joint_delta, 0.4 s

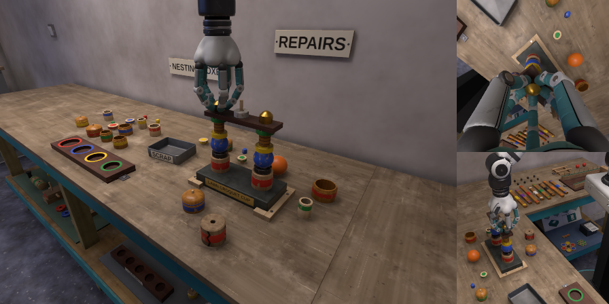R joints -7 28 103 0 49 88, 589 70 218, -1 0 -100, 17 -99 0, 21, tips 0 -19 146, 18 -6 146, 11 15 146, -10 15 146, -18 -5 146. Torso joints 786. Base. Camera 232 -396 387, 57 69 -45, 77 -64 -1

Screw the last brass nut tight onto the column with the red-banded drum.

R499499502499498995485t500511495i486505493m492488493r507488492l514504493 B500500500
